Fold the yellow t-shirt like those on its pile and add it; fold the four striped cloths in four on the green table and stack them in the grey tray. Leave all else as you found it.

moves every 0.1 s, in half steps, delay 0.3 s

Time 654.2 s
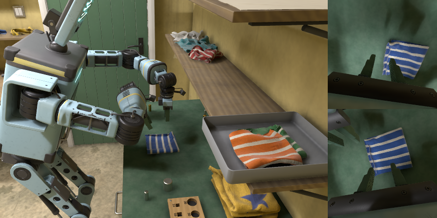C528 R485674532542591504509500400042e469628454 L505675554501600500507500400036e454611610

R529512459508498485504 L473482539499518488500
R527516459508498483500 L471480541499520488500
R524518464508498483500 L471480541499520488497
R521520470508498485500 L473478539499520488500
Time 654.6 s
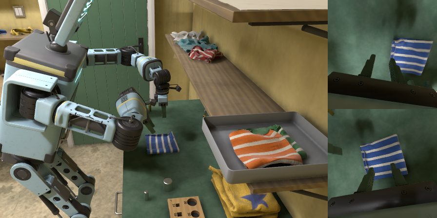C528 R489676525549587508510503401042e469628446 L501672560508600499498499400036e450609619

R521522474506500487500 L473476539498520486500
R517524478505500489500 L472474537496518485500
R514526481505500491500 L470474537496518485500e447484556
R514528481505502491500 L470472535495518487500
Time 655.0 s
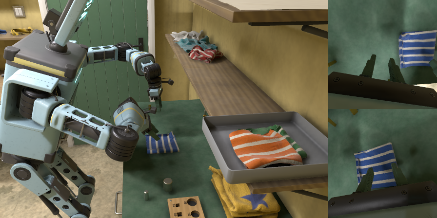C528 R495680518559580513512507401046e466630434 L495667569518598496482500402033e442607632

R514530485505502491500e490512485 L472472533495518487497
R509528489505500492500e491510489 L477476530495516487500
R507522495503500494500e495506493 L481480524497514490500
R504518498503500494500e508486503 L486484517499510494500
